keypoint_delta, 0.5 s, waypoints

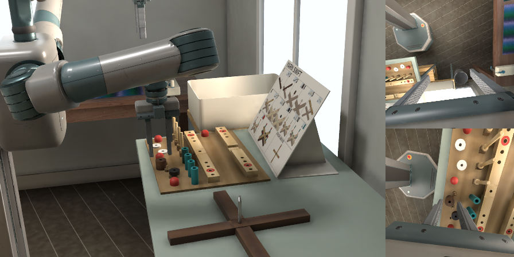R -126 606 1454, 0 100 0, 98 0 19, 46. L -220 328 2030, 0 100 0, -19 0 98, 128. Base. Camera 673, -1 34 94, 100 4 0

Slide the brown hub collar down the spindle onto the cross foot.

R500538500501500500501500500 L500500500501500500501500500 B500500500
